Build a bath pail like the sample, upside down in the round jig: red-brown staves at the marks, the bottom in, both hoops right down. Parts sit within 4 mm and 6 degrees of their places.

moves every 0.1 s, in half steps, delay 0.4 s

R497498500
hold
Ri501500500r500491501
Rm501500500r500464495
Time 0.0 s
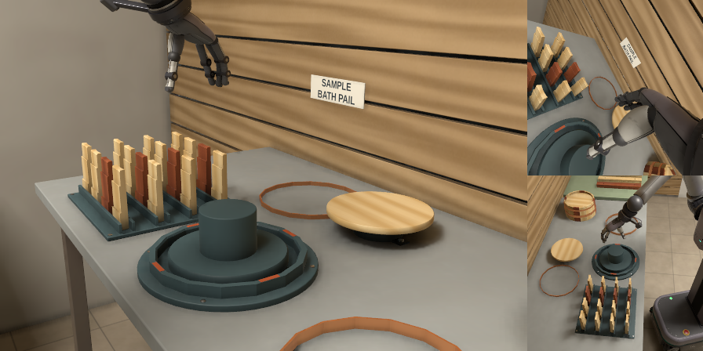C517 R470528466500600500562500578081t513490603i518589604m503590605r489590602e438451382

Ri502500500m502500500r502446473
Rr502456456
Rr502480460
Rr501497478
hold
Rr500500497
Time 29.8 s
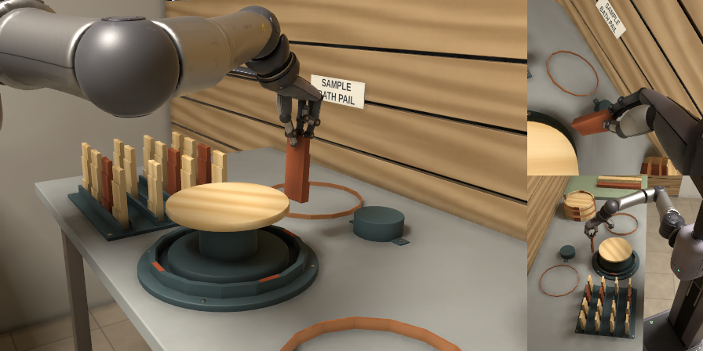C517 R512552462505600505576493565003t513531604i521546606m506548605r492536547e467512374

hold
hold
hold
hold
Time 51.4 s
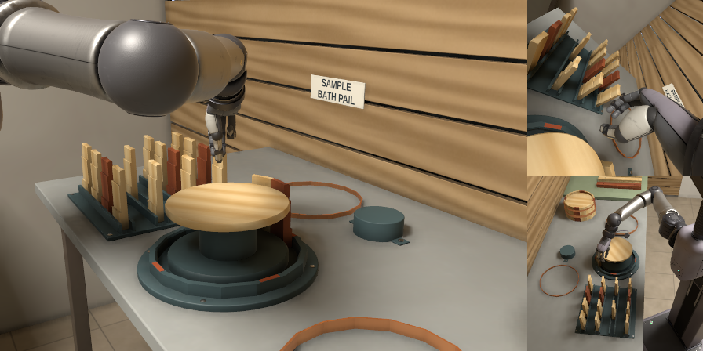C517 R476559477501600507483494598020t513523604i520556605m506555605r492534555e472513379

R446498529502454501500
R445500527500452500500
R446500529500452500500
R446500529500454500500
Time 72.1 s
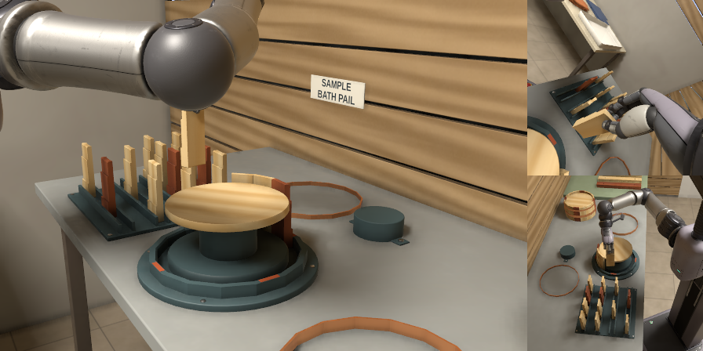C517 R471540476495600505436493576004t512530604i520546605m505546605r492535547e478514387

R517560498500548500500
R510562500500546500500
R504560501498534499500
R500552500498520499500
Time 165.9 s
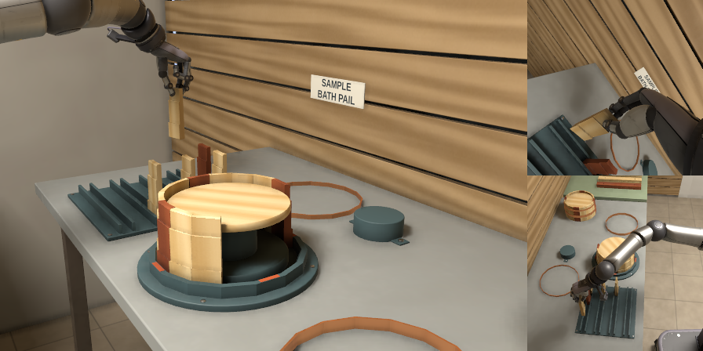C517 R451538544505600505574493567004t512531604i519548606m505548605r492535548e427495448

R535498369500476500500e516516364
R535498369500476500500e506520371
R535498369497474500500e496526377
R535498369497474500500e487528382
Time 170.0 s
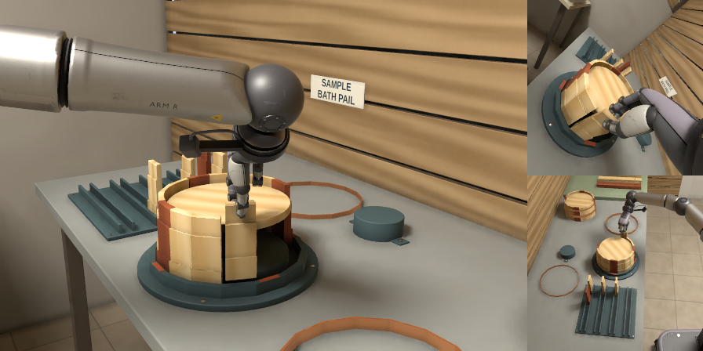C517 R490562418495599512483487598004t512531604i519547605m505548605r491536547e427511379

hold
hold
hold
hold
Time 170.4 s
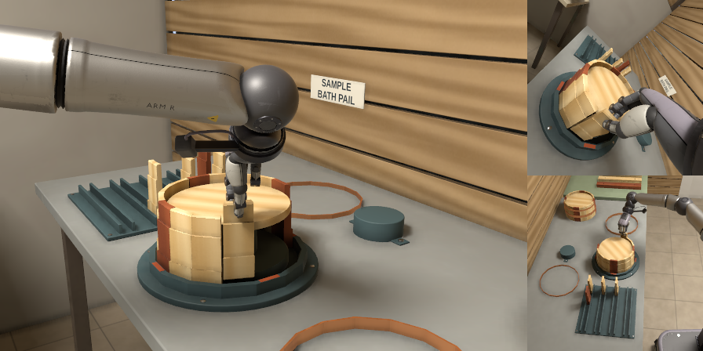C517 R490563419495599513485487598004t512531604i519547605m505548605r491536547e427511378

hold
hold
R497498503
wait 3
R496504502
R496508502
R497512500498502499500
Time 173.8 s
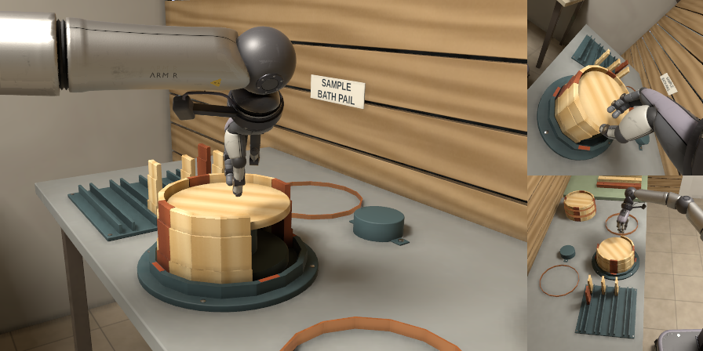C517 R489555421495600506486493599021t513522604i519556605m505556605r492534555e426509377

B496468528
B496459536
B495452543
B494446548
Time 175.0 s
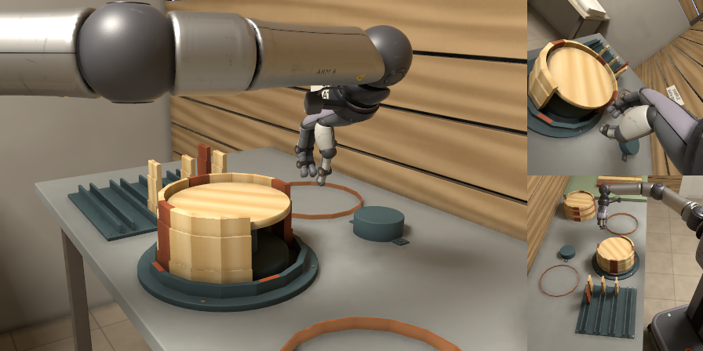C517 R520555434493600504454493589021t513522604i519556605m505556605r492534555e475509372

B494445549
B495451543
B496459537
B496468530
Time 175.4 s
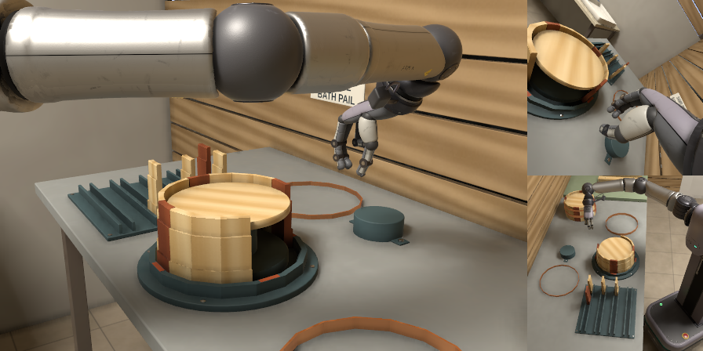C517 R534555445492600503439493579021t513522604i519556605m505556605r492534555e501509376

B497476522
B498485513
B499494505
hold
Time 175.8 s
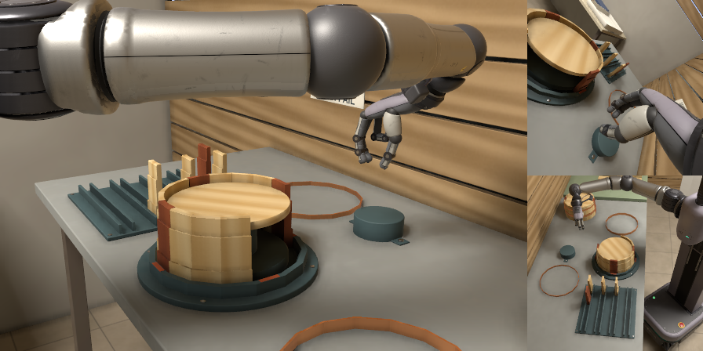C517 R543555454492600502431493572021t513522604i519556605m505556605r492534555e517509381

hold
R478498515500512500500t500501500i500499500m500499500
R461500533500526500500
R442500551501538498500
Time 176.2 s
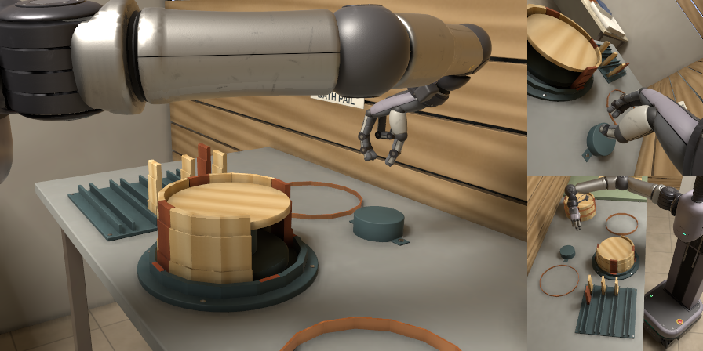C517 R544555455492600502429493570021t513522604i519556605m505556605r492534555e520509383

R430498559501544498500
R424498562501546498500
R424496562501546498500
R424496562503546500500
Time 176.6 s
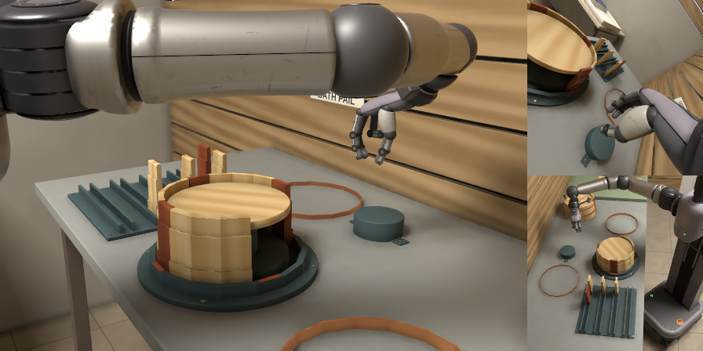C517 R538555460493600502438494578020t513523604i519556605m505555605r492534555e520509379

R424498562503548500500
R423498564503548500500
R423498564500548500500
R423496564500546500500
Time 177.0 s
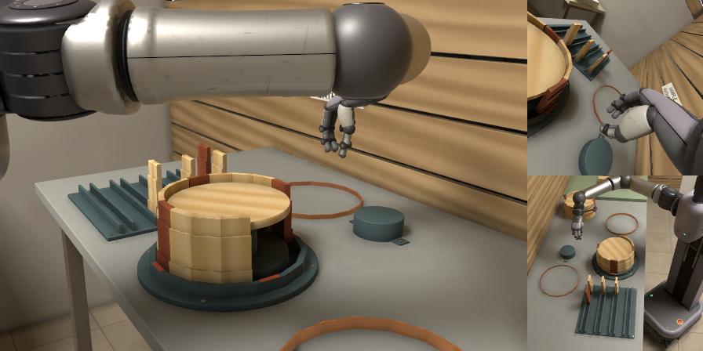C517 R526555471495600504462494592020t513523604i519556605m505555605r492534555e520509377

R423498564500546500500
R423498564503548500500e490490564
R423498564503548500500
R425498565503548500500
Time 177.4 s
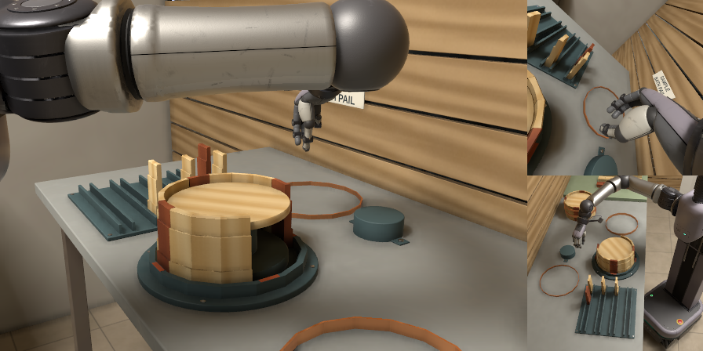C517 R513555482497600505489494599020t513523604i519556605m505555605r492534555e520507383

R425496565501548498500
R425498565501548498500
R424498562501548498500
R424498562501548498500
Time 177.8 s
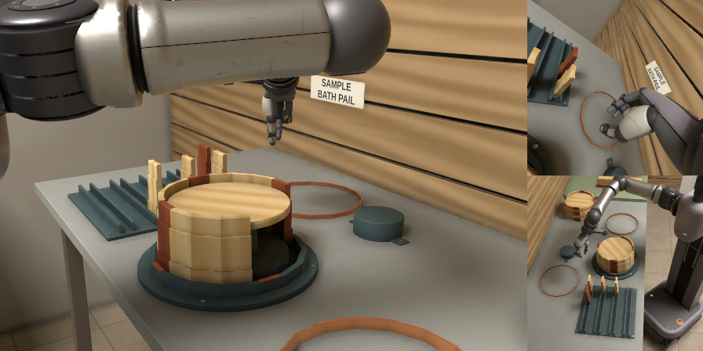C517 R499555494499600506517494598020t513523604i519556605m505555605r492534555e517504396

R424498562501548498500
R426498564498548499500e417496600
R426500564498548499500e407504597
R426508561498548499500e396510591
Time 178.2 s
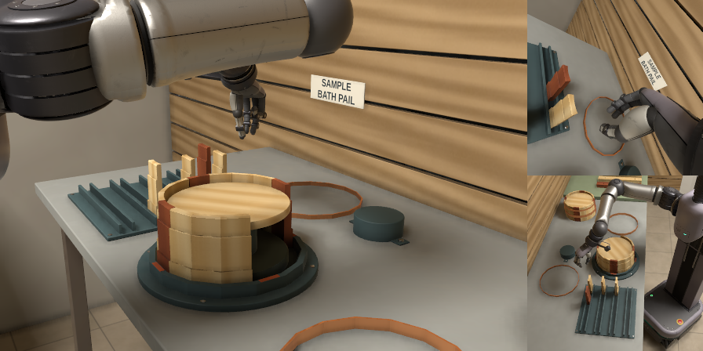C517 R487555505502600506545493589020t513523604i519556605m505555605r492534555e509501414

R429520556501546498500e393522583
R446540542501542498500
R466558524501536498500
R485556509501524498500
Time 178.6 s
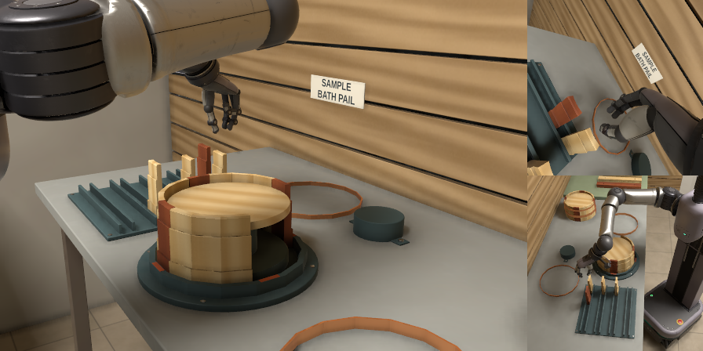C517 R474555516504600504569494572020t513523604i519556605m505555605r492534555e493501431

R494542501
R498522499
hold
hold
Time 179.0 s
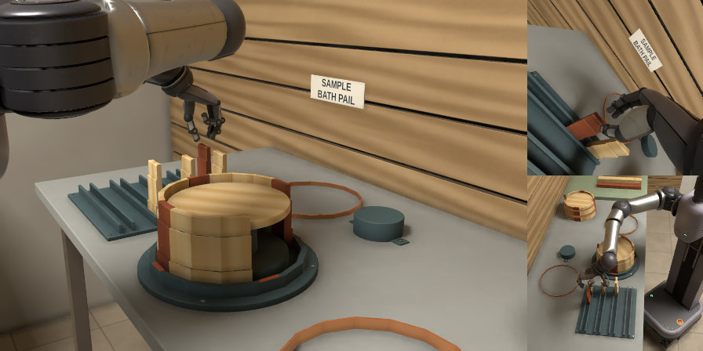C517 R467564522506600503583493555020t513523604i519556605m505555605r492534555e479507440

hold
hold
R498504499t500505500i501495500m500495500
R498510499
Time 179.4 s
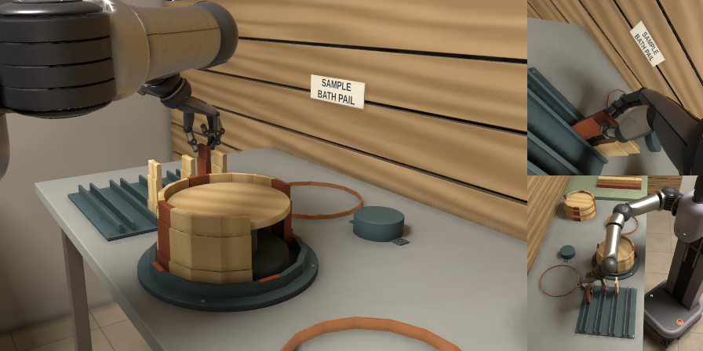C517 R467567522506600504584493554020t513523604i519556605m505555605r492534555e478508441

Ri500494500m500495500
Rt500504500i500494500m500495500
Rt500504500i500494500m500495500
R498498499t500504500i500494500m500495500
Rt500501499i499498499m500499499
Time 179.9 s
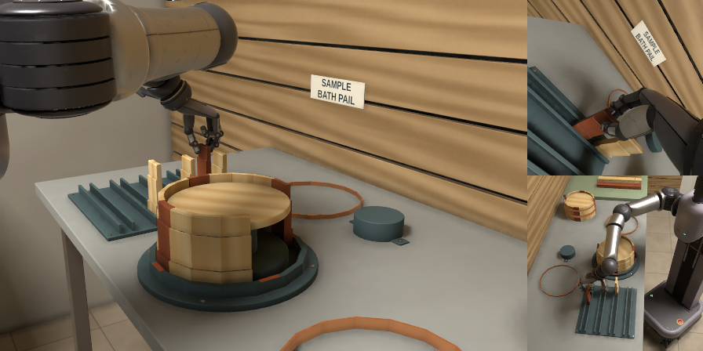C517 R467569522506600504584493554011t513528604i520551606m505551605r492534555e478509441

Rt500506498i499497499m500498499
Rt501511496i499496498m500497498r500500498
Rt501513496i499494498m500496498
Rr500500497
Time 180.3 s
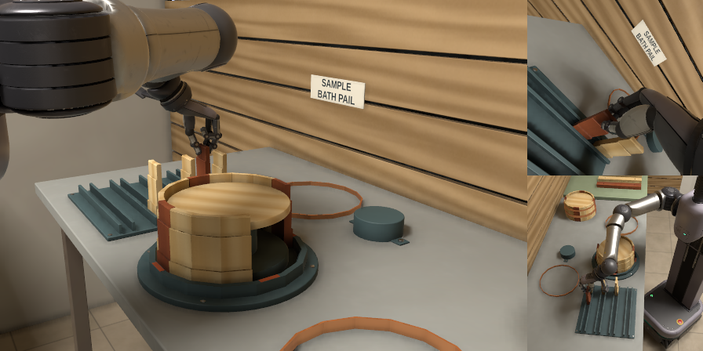C517 R467569522506600504584493554006t513528605i521547606m505547606r492534555e478509441

Rm500495497
Rr500500498
R498496499i498493497r500500498
R498486499
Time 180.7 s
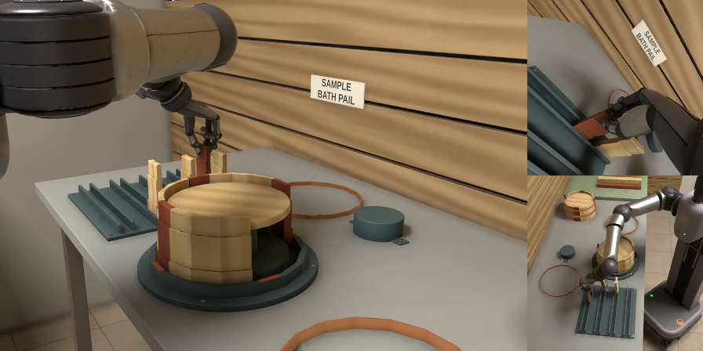C517 R467569522506600504584493554004t513530604i520547606m505547605r492534553e478509441

R498470499500498500500m499495498r500500498
R498444499500494500500
R497420497500488500500t502511496i499494498r500501498e520466488
R497394497500478500500e528454481
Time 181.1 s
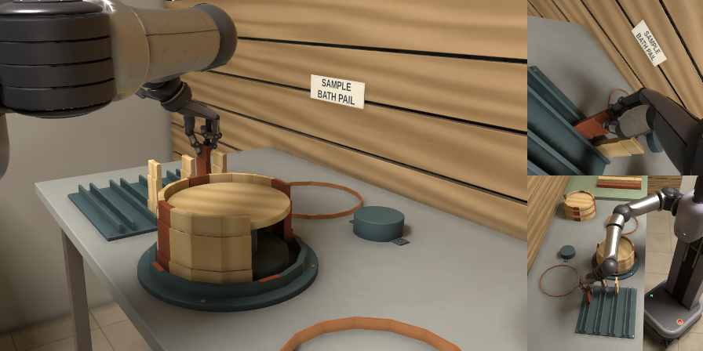C517 R467568522506600504584493554004t513530604i520546606m506547605r492534551e478509441

R499380494500470500500e536448475
R505372484500464500500r500501498e546444465
R509376466500462500500
R520402437500462500500
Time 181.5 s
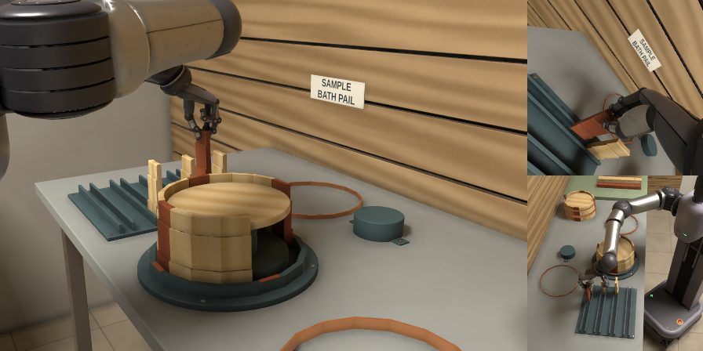C517 R467556522505600504580493560004t513530604i520547606m505547605r492535549e481503439

R528430407500462500500
R534462387500462500500
R538482376500462500500e601506384
R540496373499462502500e592520376
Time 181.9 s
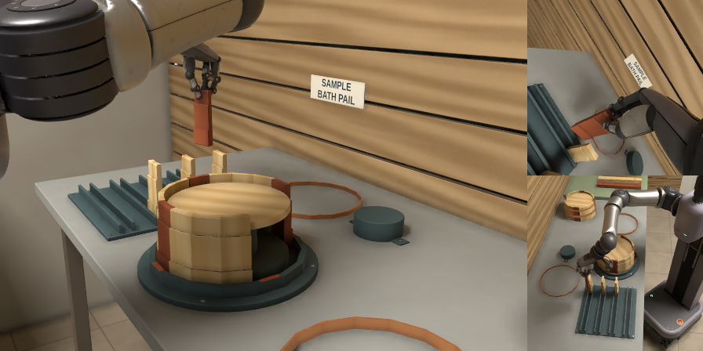C517 R469535517505600505565493576004t513530604i520547606m505547605r492536547e490493431

R540500373497462500500e581532370
R540500373497462500500
R538500372498462499500
R538500372500462500500
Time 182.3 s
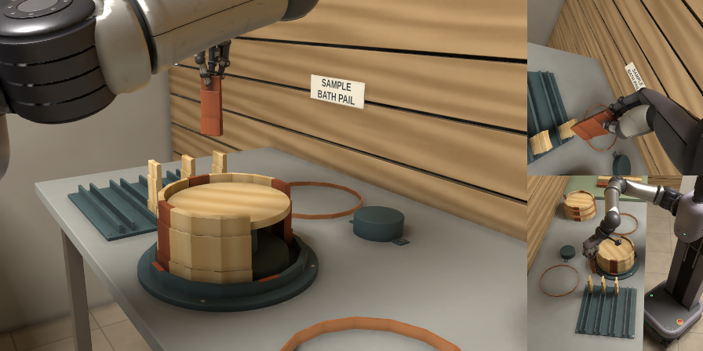C517 R476531497503600507546493589004t513530604i520547606m505547605r492536547e508493411

R540500373500462500500
R540500373499462502500
R540500373497462500500
R539500375497462500500
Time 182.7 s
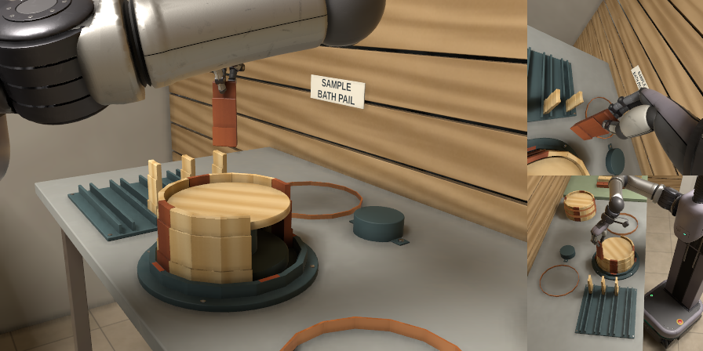C517 R483531475502600507524493597004t513530604i520547606m505547605r492536547e519500387

R539500375497462500500
R540500376499462502500
R542504374499462502500
R539516378500462500500e432568399
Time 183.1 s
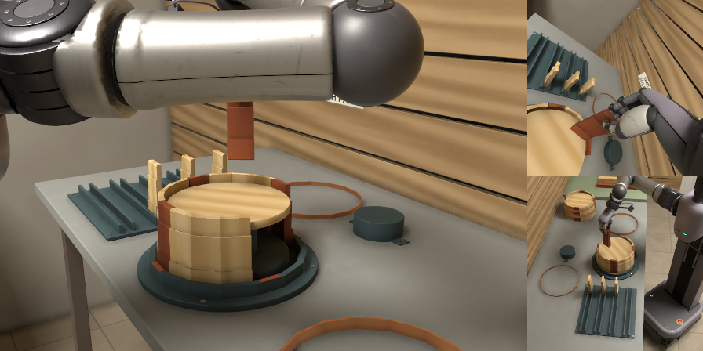C517 R491531453500600507501493600004t513530604i520547606m505547605r492536547e519512361

R537534384498462499500e428562411
R528564407497462500500e431554427
R518592433497462500500e437546444
R505612468497462500500e456532465
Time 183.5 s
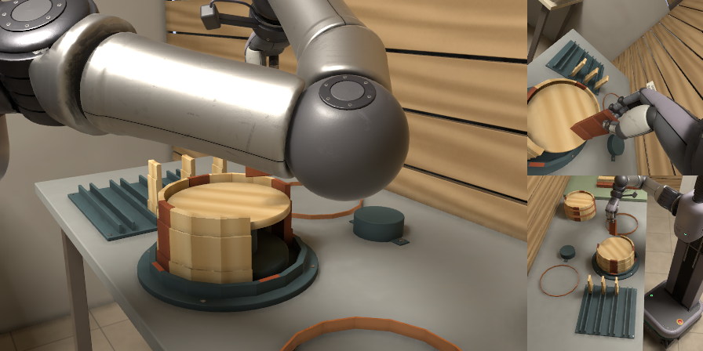C517 R498531431499600508478492597004t513530604i520547606m505547605r492536547e509525341

R497616495498466499500e474520482
R492600509498474499500
R491576511
R494546508500494500500
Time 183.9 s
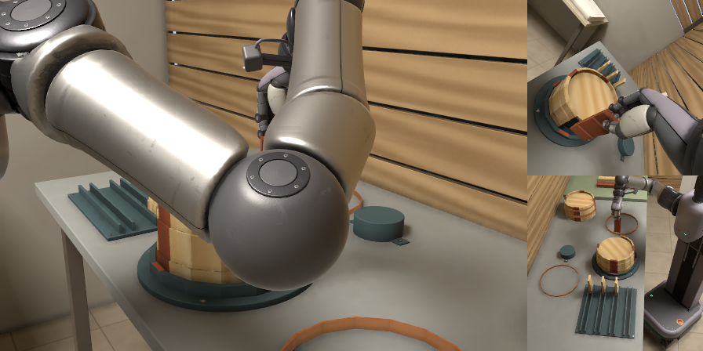C517 R502545418497600507456493590004t513530604i520547606m505547605r492536547e498534330

hold
R497506503
hold
hold
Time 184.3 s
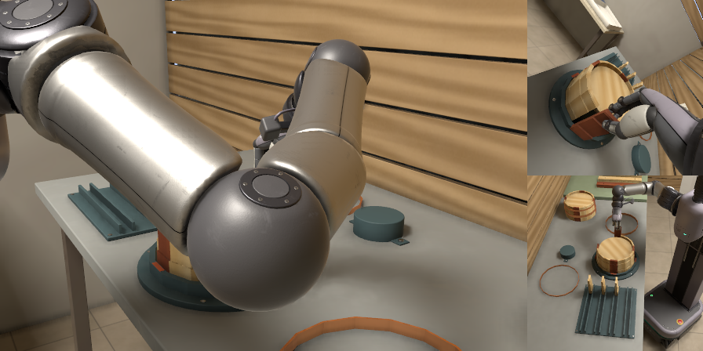C517 R501560419497600506446493584004t513530604i520547606m505547605r492536547e497535329

hold
hold
hold
hold
R500500503
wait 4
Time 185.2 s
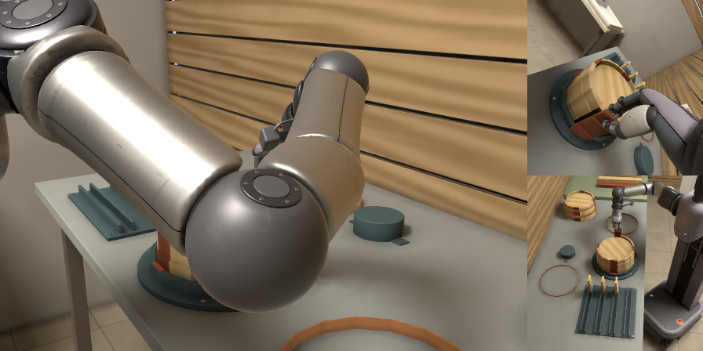C517 R501561419496600506446493584004t513530604i520547606m505547605r492536547e497535329

R499500504505500504500
R498502509508502506500
R495504516508502506500
R489504520
R487502520
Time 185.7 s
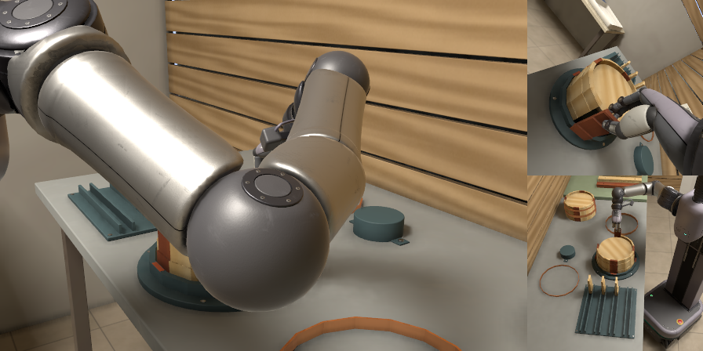C517 R501561419496600507446492584004t513530604i520547606m505547605r492536547e497535329

R487502513500502500500
R491502508
R493502502500504500500
hold
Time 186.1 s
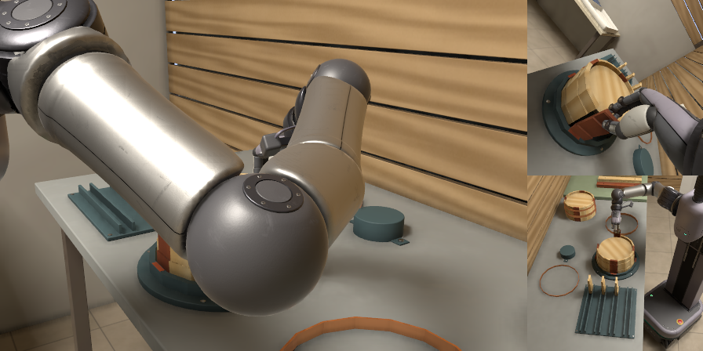C517 R500562422493599510447488584004t513530604i520547606m505547605r492536547e497536330

hold
hold
hold
R497504503
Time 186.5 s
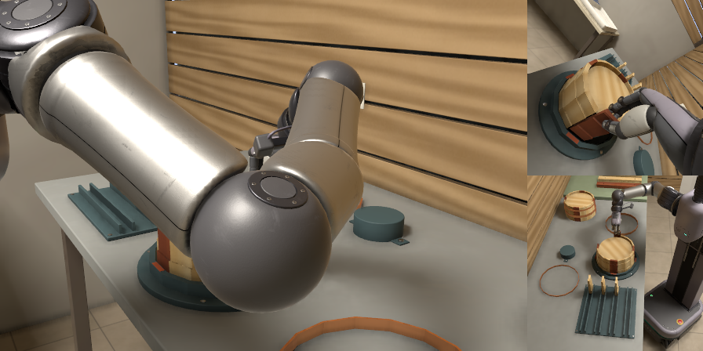C517 R499563423493599510449488585004t513530604i520547606m505547605r492536547e497536330

R497508503t502511497i498493497
R497512503
R497514503497500500500
R495512506494500498500
R492510509491500495500
hold
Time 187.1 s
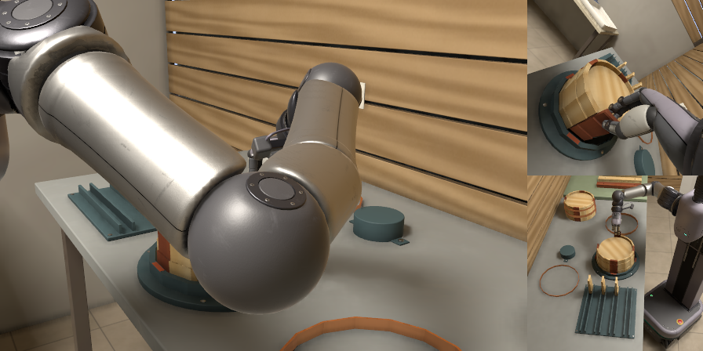C517 R498564423493599510449488585004t513530604i520546605m505547605r492536547e497536330

R493502505495500496500
hold
hold
R499498502
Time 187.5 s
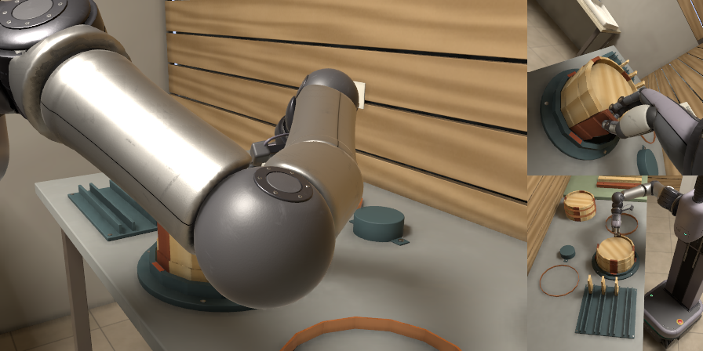C517 R498566424495600507449491585004t513530605i520546605m505547605r492536547e499534331

Rt502509497i499495498m500497498
R499502502t501503499i500498499m500499499
R499508502t500499500i500501500m500501500
Rt500498500i500502500m500502500
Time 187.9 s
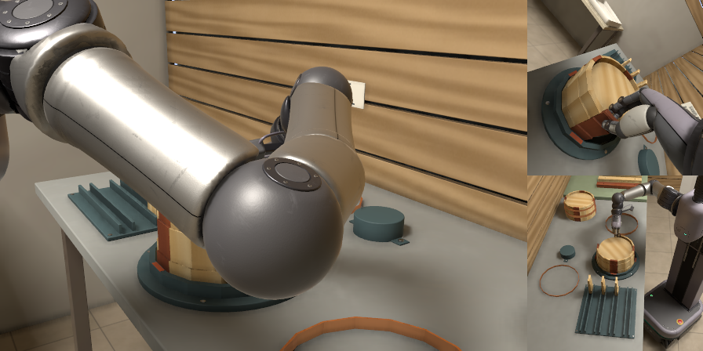C517 R498566424496600506449493585004t513530605i520546605m505547605r492536547e499534331

R499504502501500498500t500497500i500503500m500503500
Rt500496500i500504500m500504500
R499496502500502500500t500495500i500507500m500506500r500499504
R499474504500506500500t500497500r500498505e500504503
R497454510500514500500r500498506e505502507
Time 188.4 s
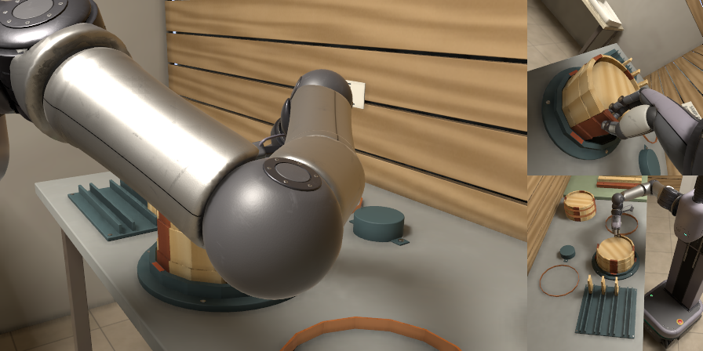C517 R498567424496600506449493585008t513528605i520548605m505549605r492536547e499534331

R491452534500526500500r500499505
R482466560500536500500
R476482581500542500500r500500502
R474492590500544500500
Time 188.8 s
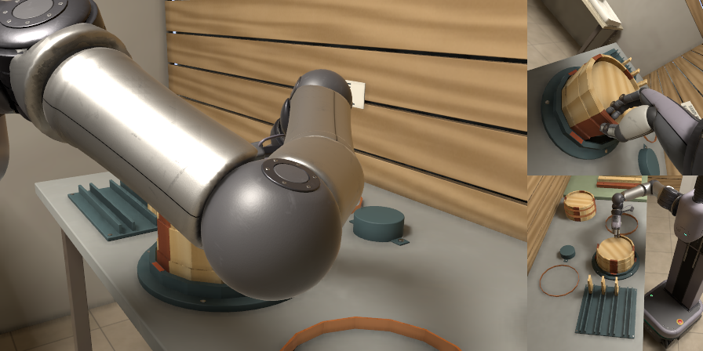C517 R498565424496600506450493587019t513523605i520555605m505555605r492534551e499534332

R473496594500546500500r500500501
R473498594501546498500
R473498594503546500500
R475498592503546500500
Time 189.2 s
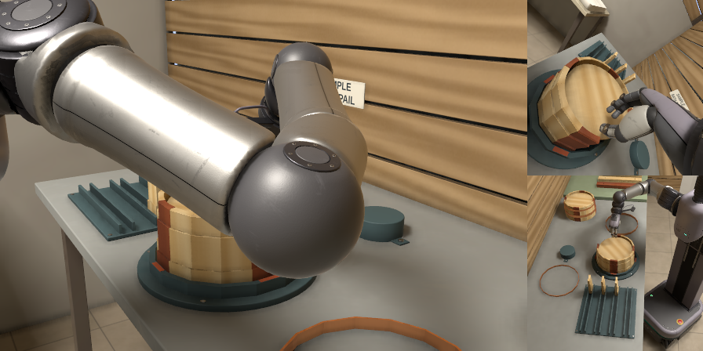C517 R495559434498600506470493595019t513523605i520556605m505555605r492534555e507529339

R475498592502546501500
R475498592500546500500
R475500592500546500500
R475500592500548500500
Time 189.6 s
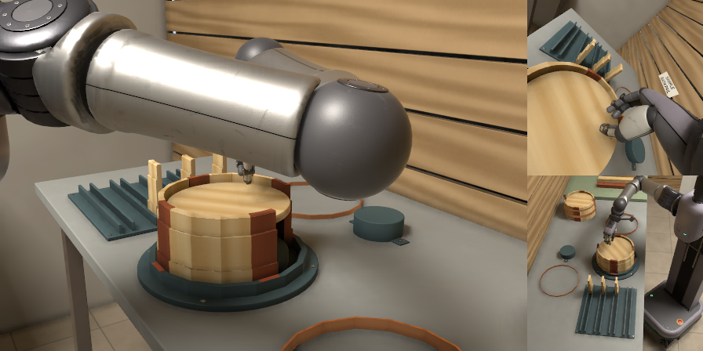C517 R491559451500600507497493600020t513523605i520556605m505555605r492534555e517519357

R473498594502548501500
R473498594503546500500
R472498593503546500500
R473498591501546498500
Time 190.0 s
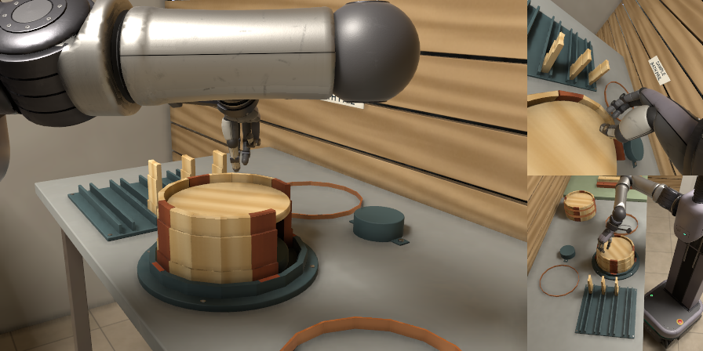C517 R487559467502600506524494597020t513523605i520556605m505555605r492534555e520503381

R473498591500546500500
R473498591500546500500
R473498591503544500500
R474502587501544498500
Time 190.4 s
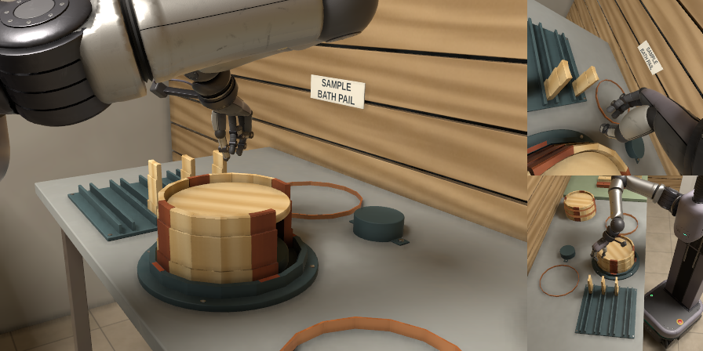C517 R483559483504600505551494586020t513523605i520556605m505555605r492534555e512494405

R478520569501540498500
R482538547500532500500
R490542525503520500500
R495534509e485526519
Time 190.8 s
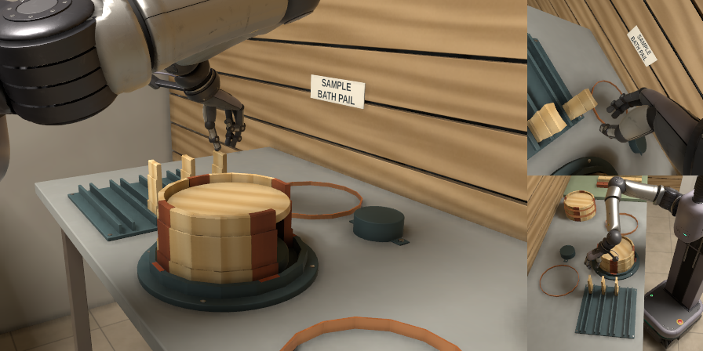C517 R479559499505600504572493569020t513523605i520556605m505555605r492534555e499493424

R499518502
R498508499500500500500
R498500499
hold
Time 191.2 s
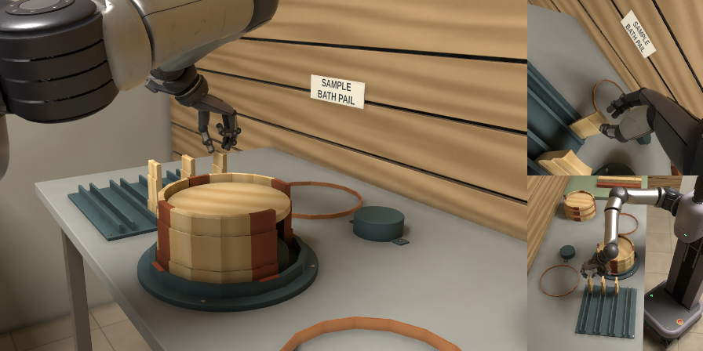C517 R476565508506600503584493555020t513523605i520556605m505555605r492534555e490497432

hold
hold
hold
R498496496
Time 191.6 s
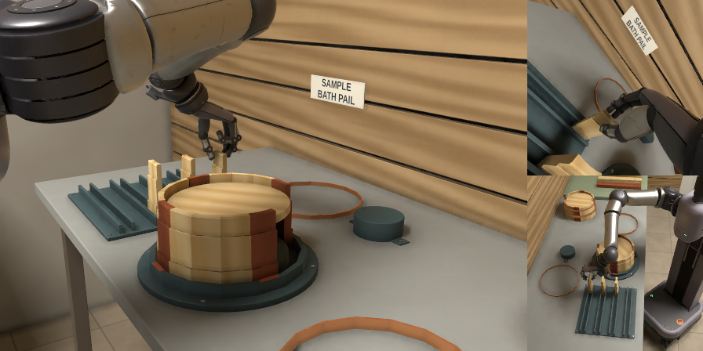C517 R476567508506600504584493554020t513523605i520556605m505555605r492534555e491498432

hold
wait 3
R498506499t500505500i500495500m500496501
R498510499
R498510499t500505500i500494500m500495500
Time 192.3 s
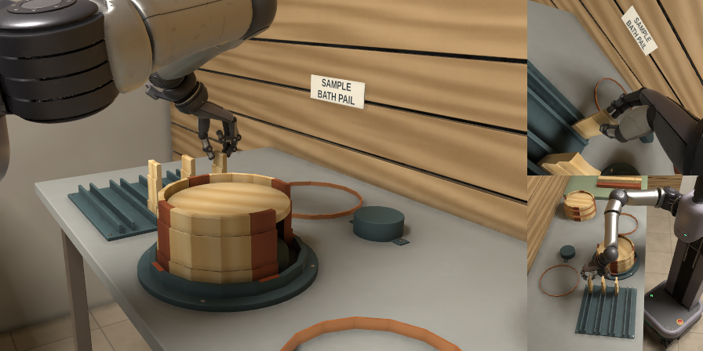C517 R476567508506600504584493554020t513523605i520556605m505555605r492534555e491498432

Rt500505500i500494500m500494500
Rt500505500i500494500m500494500
Rt500505500i500494500m500494500
Rt500503499i499498499m500498499
Rt500508497i499497498m500498498r500500499
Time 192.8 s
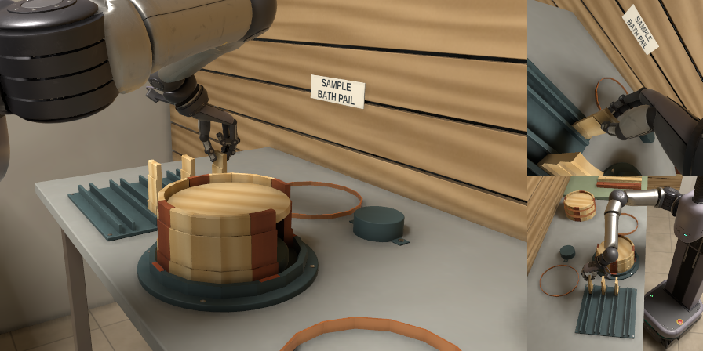C517 R476569508506600504584493554010t513528605i520550606m505551606r492534555e491499432

Rt501513495i498495497m500496497r500500497
hold
Rt501512496i498493498m499494497
Rr500500498
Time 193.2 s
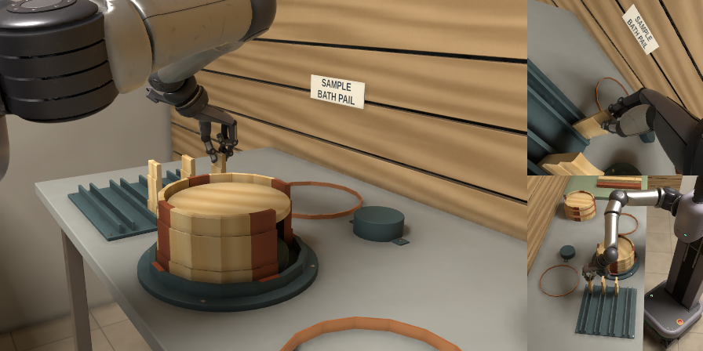C517 R476569508506600504584493554006t513529605i520547606m505547606r492534555e491499432

Ri499493498r500500498
R498496499r500500498
R498486499
R498472499r500500498
